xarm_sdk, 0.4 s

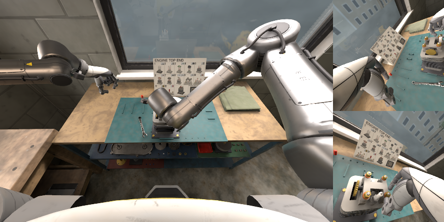R 494 -30 208, 3 -2 -100, 86 -51 4, 12, tips 17 32 122, 17 74 126, 7 47 80, -11 44 71. L 581 287 297, 0 0 -100, -81 58 0, 13, tips 16 -30 123, 18 -72 124, 7 -47 80, -11 -44 71. Base. Head 0 50. Camera 134 2 668, 64 0 -77, 0 -100 0
right.set_servo_cartesian([493.6, -29.6, 207.9, 177.9, 0.0, 59.2])
right.set_gripper_position(101)
right.move_thumb(16.7, 32.3, 122.3)
right.move_index(17.1, 74.4, 125.8)
right.move_middle(6.6, 47.0, 80.3)
right.move_ring(-10.7, 43.5, 71.0)
left.set_servo_cartesian([581.4, 287.0, 296.7, 179.8, -0.2, -125.5])
left.set_gripper_position(110)
left.move_thumb(16.2, -29.6, 122.6)
left.move_index(18.0, -71.8, 124.0)
left.move_middle(7.1, -46.8, 79.6)
left.move_ring(-10.9, -43.6, 71.2)
base.move(0.0, 0.0, 0.0)
head.move(-0.1, 50.0)

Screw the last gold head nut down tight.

right.set_servo_cartesian([494.1, -27.9, 208.9, 177.9, 0.0, 67.3])
right.set_gripper_position(83)
right.move_thumb(16.5, 32.5, 122.2)
right.move_index(17.3, 70.1, 124.2)
right.move_middle(6.2, 47.3, 80.4)
right.move_ring(-10.7, 43.2, 70.4)
left.set_servo_cartesian([581.1, 287.7, 296.4, 179.8, -0.2, -125.5])
left.set_gripper_position(105)
left.move_thumb(16.3, -29.5, 122.6)
left.move_index(17.9, -71.5, 123.9)
left.move_middle(7.1, -46.8, 79.7)
base.move(-0.1, 0.0, 0.0)
